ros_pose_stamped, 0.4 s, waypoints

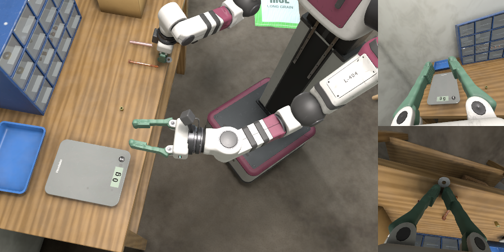R 371 -283 765, 12 -12 -98, 71 70 0, 6. L 613 6 1004, 76 -64 0, -64 -76 0, 32. Camera 683 283 1722, -23 -29 -93, -83 56 3
right_pose: {position: {x: 0.3708, y: -0.2827, z: 0.7646}, orientation: {x: 0.384, y: 0.919, z: -0.034, w: 0.080}}
right_gripper: {position: 0.0060}
left_pose: {position: {x: 0.6134, y: 0.0058, z: 1.0037}, orientation: {x: 0.665, y: -0.245, z: 0.663, w: 0.241}}
left_gripper: {position: 0.0324}

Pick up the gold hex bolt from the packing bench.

right_pose: {position: {x: 0.3878, y: -0.2897, z: 0.7921}, orientation: {x: 0.380, y: 0.922, z: -0.029, w: 0.070}}
right_gripper: {position: 0.0240}
left_pose: {position: {x: 0.6135, y: 0.0057, z: 1.0037}, orientation: {x: 0.665, y: -0.245, z: 0.663, w: 0.241}}
